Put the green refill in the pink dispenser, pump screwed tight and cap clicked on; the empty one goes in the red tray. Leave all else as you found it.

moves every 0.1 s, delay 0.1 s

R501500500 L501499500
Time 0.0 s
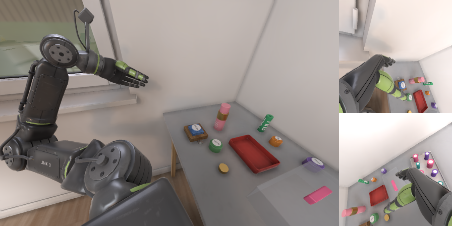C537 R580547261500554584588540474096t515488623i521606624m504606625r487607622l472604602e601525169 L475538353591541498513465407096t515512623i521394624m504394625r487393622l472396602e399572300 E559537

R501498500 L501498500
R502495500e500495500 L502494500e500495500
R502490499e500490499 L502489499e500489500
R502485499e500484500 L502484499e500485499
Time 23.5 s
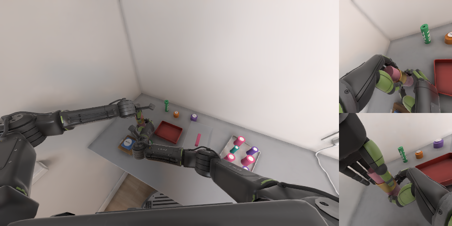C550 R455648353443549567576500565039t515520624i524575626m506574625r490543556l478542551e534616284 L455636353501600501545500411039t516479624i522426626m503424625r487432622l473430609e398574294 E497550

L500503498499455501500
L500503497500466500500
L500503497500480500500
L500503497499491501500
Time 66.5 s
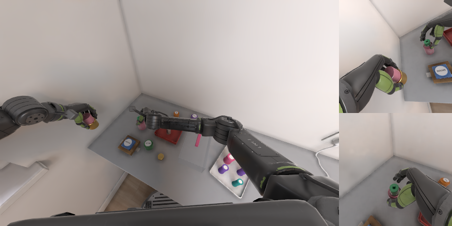C550 R454637355440578517526499597059t515510624i524584626m506584625r490540566l478539560e552596305 L406611329500600500490500401039t516482625i521428625m504427624r487433621l473431609e364555237 E497550

R501498497502517505500e486511492 L514500506500492500500
R501498497503517505500 L522500511500487500500
R501498498503517505500 L529501514500484501500
R501499497502517506500 L532501516500482501500
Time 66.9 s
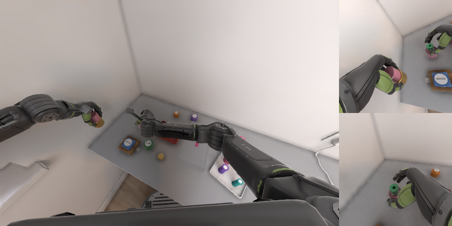C550 R454637355441573533547498588059t515510624i524584626m506584625r490540566l478539560e546601301 L415611333500600500507500400039t516482625i521428625m504427624r487433621l473431609e366558249 E497550

R500499497502517506500e480508491 L532501516500481500500
R500500497503517505500 L532501515500480500500
R500503497504515505500 L531501515500480500500e524509548
R501511496505511507500 L531501516501481500500e529508547
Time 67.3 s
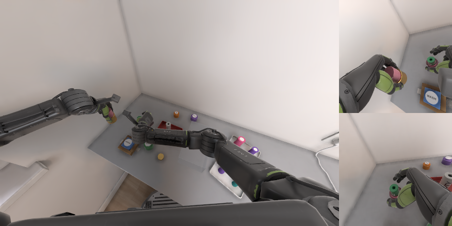C550 R454637355445567550567499574059t515510624i524584626m506584625r490540566l478539560e538605297 L428612340500600500535500406039t516482625i521428625m504427624r487433621l473431609e374563270 E497550

R502518496507508508500 L532500516501481500500e532507545
R503521496508507508500 L533501515500481500500e536507543
R502519496508506507500t500510500i500491500m500491500 L532501516500481500500
R501514497506504506500t500512500i500489500m500488500 L532501516500481500500
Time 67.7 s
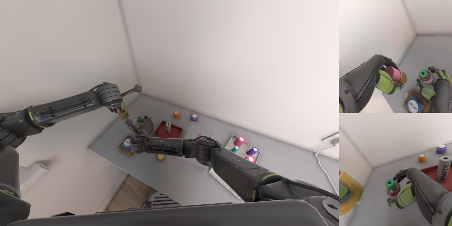C550 R455646354444552564575499566051t515514624i524580626m506580625r490540566l478539560e535610291 L443614348500600500563500423039t516482625i521428625m504427624r487433621l473431609e389567288 E497550

R501509497504502504500t500512500i500488500m500488500 L530503515500481500500
R501503498502501502500t500510500i500488499m500495500 L527506513500481500500e539500527
Rt500510499i499495499m500496499r500500499l501500499 L521509510500483500500e531496520
Rt501526494i498489497m499489496r500500497l501501497 L511510505500488500500e520497512
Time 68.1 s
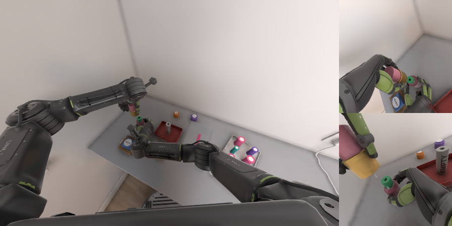C550 R454647353444549567576500565043t516517625i525574626m507575626r490540566l478539560e533611289 L453616353500600500580500440039t516482625i521428625m504427624r487433621l473431609e405567300 E497550

R501501499t503539486i497482494m499482493e499503496 L504510501500493500500e509499505
R501503499r500500497e498504494 L501505499
R501504499t503540485i497478494m499479493r500500497l501500498e498503495
R502504500t502539486l501500498e498502497
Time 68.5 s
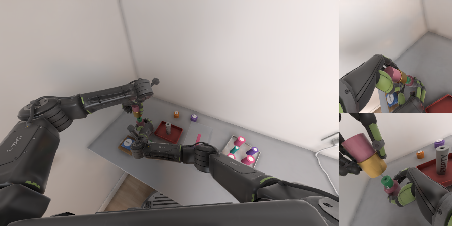C550 R454648354444549567576499565040t516520624i524574625m506575625r490540563l479540557e533613287 L454619354500600500584500445039t516482625i521428625m504427624r487433621l473431609e408567302 E497550

Rr500500497l500500498e499502498
Rr500500497l500500498
hold
Rr500501497l500501498
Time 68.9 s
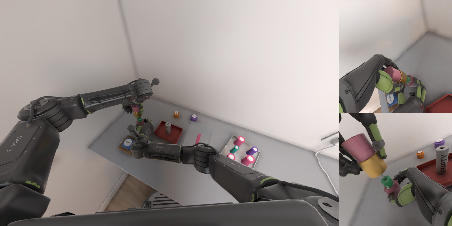C550 R454647354444548567576499565040t516519624i524574625m506575625r490540558l478540553e533613287 L454619354500600500584500445039t516482625i521428625m504427624r487433621l473431609e408567302 E497550

hold
L500499500
Rm500480494r500501499l500501498
L500499500
hold
Rt501539486r500501499
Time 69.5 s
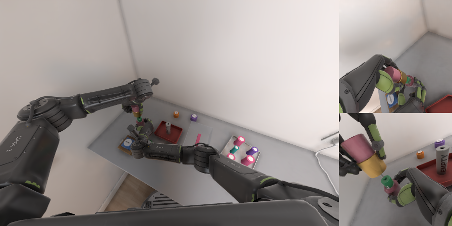C550 R454648354444548567576500565040t516519624i524574625m507575625r490542557l478541551e533613287 L453619354500600500584500445039t516482625i521428625m504427624r487433621l473431609e408567302 E497550

hold
L501502500
L502506500
L502509500
L501510500
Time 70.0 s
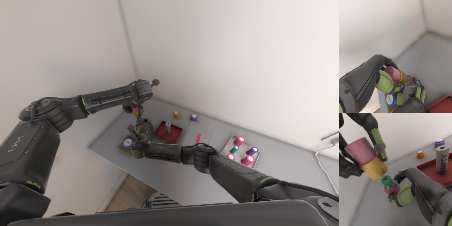C550 R454648354444548567576500565040t516519624i524574625m507575625r490542556l478541551e533613287 L454622354500600500584500445039t516482625i521428625m504427624r487433621l473431609e408569302 E497550

L500513499
L500517499500499500500
L501518500
L501518500
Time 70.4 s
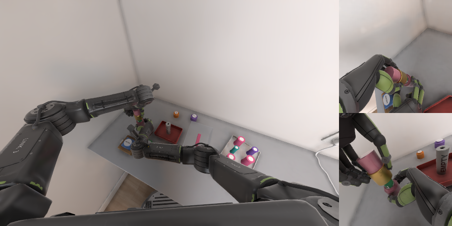C550 R454648354444548567576500565040t516519624i524574625m507575625r490542556l478541551e533613287 L453629354500600500584500446039t516482625i521428625m504427624r487433621l473431609e409572301 E497550

L501514500
L501510499
L501506499
L501504500
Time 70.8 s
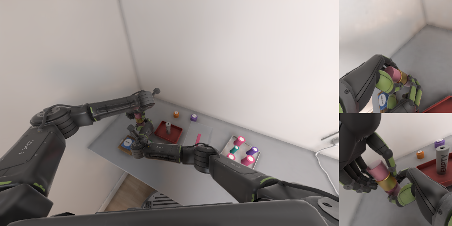C550 R454648354444548567576500565040t516519624i524574625m507575625r490542556l478541551e533613287 L454634354500600500584500446039t516482625i521428625m504428624r487433621l473431609e409575301 E497550

L501503499
hold
hold
Rt500539486r499501499
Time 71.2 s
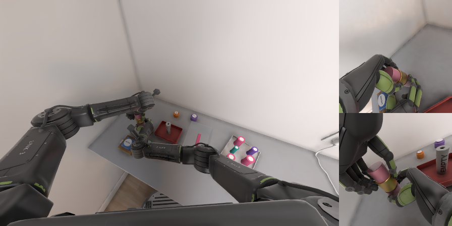C550 R454648354444548567576500565040t516519624i524574625m507575625r490543556l478541551e533613287 L453635354500600500584500446039t515482624i521428625m504427624r487433621l473431609e410575301 E497550

hold
L502501499500509500500e493495498
L502501499500521500500
L502501499500536500500
L502501499500549500500e464487481
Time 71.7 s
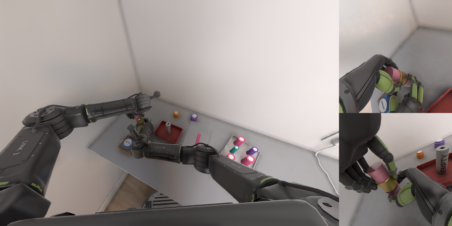C550 R454648354444548567576500564040t516519624i524574625m507575625r489543556l478541551e533613287 L453635354500600500565500424039t515482624i521428625m504427624r487433621l473431609e403573298 E497550

L502501498500555500500
L502501497501556501500
L502500497501553500500e471485478
L502501497500548500500e480478486
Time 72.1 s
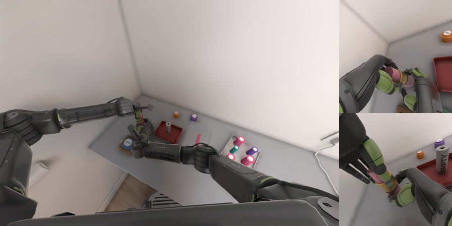C550 R454648354444548567576500564040t516519624i524574625m507575625r489543556l478541551e533613287 L454635354500600500490500400039t515482624i521428625m504427624r487433621l473431609e388566288 E497550

L501501498500543500500
L501500498500536500500
L501500498501530499500
Rt499539486i498479495 L500500498501527499500
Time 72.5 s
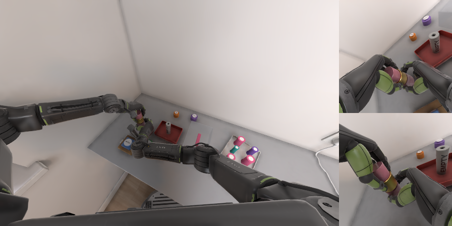C550 R454647354444548567576500565040t516519624i524574625m507575625r489543556l478541551e533613287 L454635353500600500439500420039t515482624i521428625m504427624r487433621l473431609e385559286 E497550

L500500499500527500500t505462488
L501500500500527501500
L500500500501528500500e504520501
L500500499501529500500e506528501
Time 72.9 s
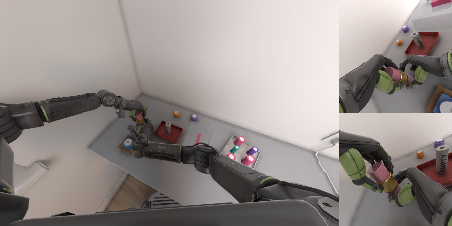C550 R454647354444548567576500564040t516519624i525574626m507575625r489543556l478541551e533613287 L453635353500600500413500451039t517482625i521428625m504428624r487433621l473431609e387562287 E497550

L500499499501533500500e513531506
L500500499501542501500
L499500500501550501500t501462488
L499500500500555500500
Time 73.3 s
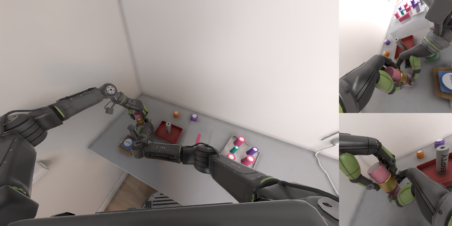C550 R454648354444548567576500564040t516519624i526574626m507575625r489543556l478541551e533613287 L453635353500600501400500509039t518482625i521428625m504428624r487433621l473431609e396572293 E497550

L499500500500552500500
L500500501501542501500
L500499501501529501500
L500499500500515501500
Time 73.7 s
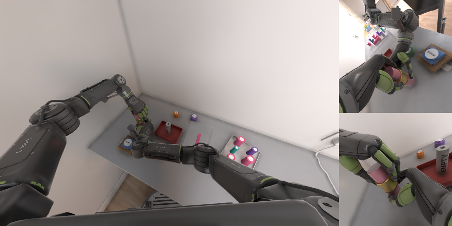C550 R454648354444548567576500564040t516520624i526574626m507575625r489543556l478541551e533613287 L453635353501600500426501567039t518482625i521428625m504428624r487433621l473431609e413572303 E497550

hold
Lt500462488m501513496
hold
Lt499474494i499516496m501509497
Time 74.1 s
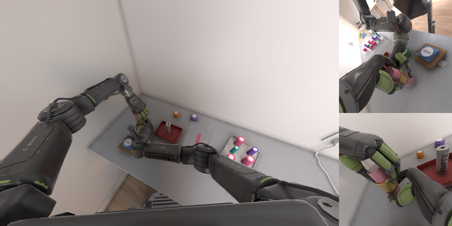C550 R454648354444548567576500564040t516520624i526574626m507575625r489543556l478541551e533613287 L453635353501600500427501568039t517482625i521428625m504428625r487433621l473431609e415572304 E497550

L500500501t500494499i500504499m500502499
L500500501501496500500t501502500i500499500m500499500r500498500l500498500
L500499500501486500500t501504500i500497500m500497500r500496500l500496500
L500499500500474500500t500508500i499494500m500494500r500490500l500490500
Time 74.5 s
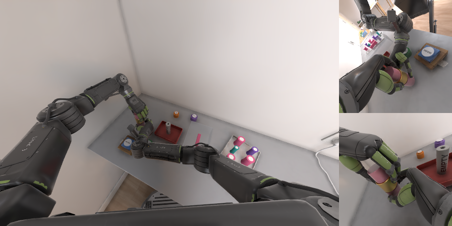C550 R454648354443548567576500565040t516519624i526574626m507575625r489543556l478541551e533613287 L453635353501600500421501562044t518484625i522425625m504425625r487432621l473429609e412572302 E497550

L500500499500459500500t499515499i499484500m500483500r500485501l500481500e458501478
L501499498500449500500t498510500i500485500m500488501r500484500
L502498498500446499500t498504500i500493500m500493500r500488500
L502498499500448499500e464490473
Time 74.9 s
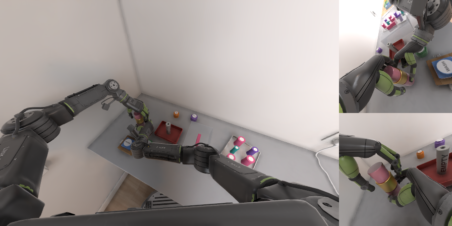C550 R454648354444548567576500565040t516520624i526574626m507575625r489543556l478541551e533613287 L453636353500600500401500487069t516496624i521411625m504412625r487414621l472410609e394573291 E497550

L502499499500456499500t499498500i500503500m500501500
L502498499500464499500
L502499498500467499500
L502499499500468500500t500499500e494483498
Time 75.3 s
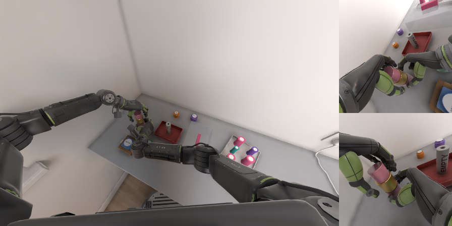C550 R454648354443548567576500565040t516520624i526574626m507575625r489543556l478541551e533613287 L453636353500600500418500442066t515494624i521413625m504413625r487412621l472410609e385567285 E497550

L502499499500469500500
L502499500500470499500
L501499500500469499500
L501499500500464500500
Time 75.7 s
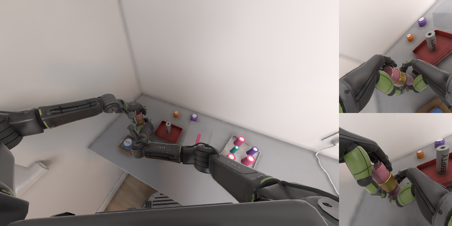C550 R454647354443548567576500565040t516520624i526574626m507575625r489543556l478541551e533613287 L454635353500600500452500412066t515494624i521413625m504413625r487412621l472410609e385565284 E497550

L501499501500458500500
L501499502500453500500
L501499501500448500500e528515521
L501499501500445500500
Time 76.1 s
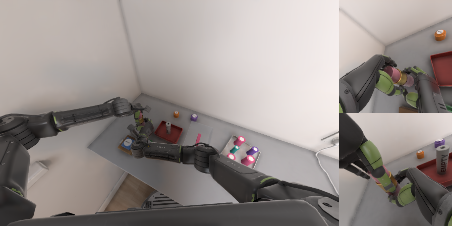C550 R454648354443548567576500565040t516520624i526574626m507575625r489543556l478541551e533613287 L454635354500600500529500404066t515494624i521413625m504413625r487412621l472410609e392572290 E497550

L500499501500444500500e541513526
L500500500499451500500t500488500i500512500m500512500r501512500l500511500
L500499500499462501500
L500499499499475501500t500489500i500512500m500512500r500512500l500510499
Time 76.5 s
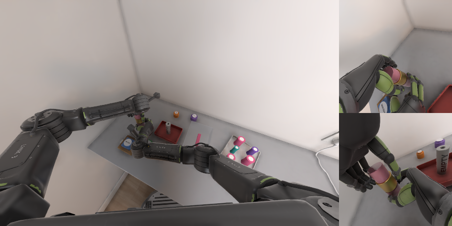C550 R454647354443548567576500565040t516520624i526574626m507575625r489543556l478541551e533613287 L453635354500600500579500438049t515486625i521421626m504421626r488421622l473420610e407577299 E497550

Lt500490500i500512500m500512500r500512500l500510499
L501500499500504500500t500501500i500502500m500501500r500506500l500506500
L501500499500517500500t501487497i500506498m500503498
L502500498500531500500t502471492i499513496m500506497r500499500e476490490
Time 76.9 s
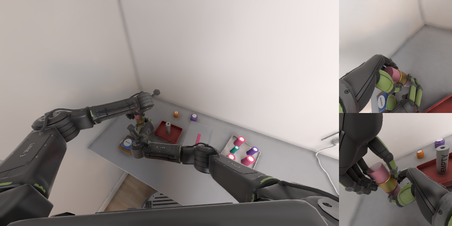C550 R454647354443548567576500565040t516520624i526574626m507575625r489543556l478541551e533613287 L453635354500600500577500437043t515483625i521426626m504425626r488430622l473428609e407578298 E497550

L502500498500545501500t503461487i499519495m500510497
L501499498500553501500t503464488i499520495
L501499498500555500500t503463487i500523494m501514496r500503500l500503500e462484475
L501499499500553500500
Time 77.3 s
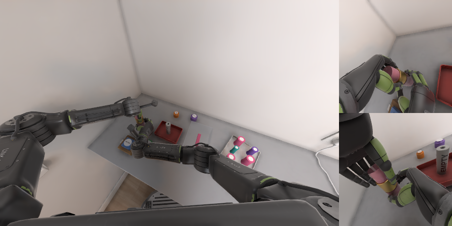C550 R454648354444548567576500565040t516520624i526574626m507575625r489543556l478541551e533613287 L454636354499600500515500401039t516480624i521425625m503425625r488430622l473428609e392572290 E497550

L501499499500549500500t502464487e477480484
L502499499500545499500
L502499499500538499500e492481496
L502499499501532499500
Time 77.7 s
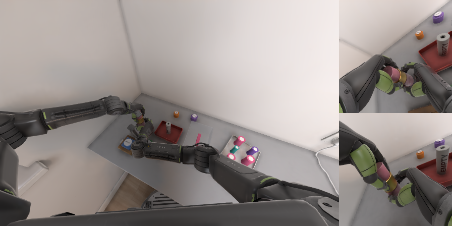C550 R455647354444548567576500564040t516520624i526574626m507575625r489543556l478541551e534613287 L454636353500600500451499413039t515480624i522426625m504425625r488432622l472430609e385563285 E497550

L502499500501530500500
L501499500500529500500
L501499500500530500500
L502499500501530500500e507519504
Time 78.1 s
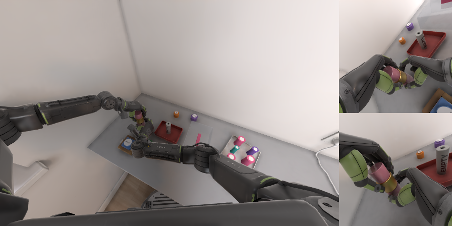C550 R455647354444548567576500564040t516520624i526574626m507575625r489543556l478541551e534613287 L453636353500600500418500442039t516480624i522426625m504425625r488432622l472430609e386562286 E497550

L502498500501530500500e509526503
L501498500500536501500e517530508
L501499500500545501500
L501499500500552500500
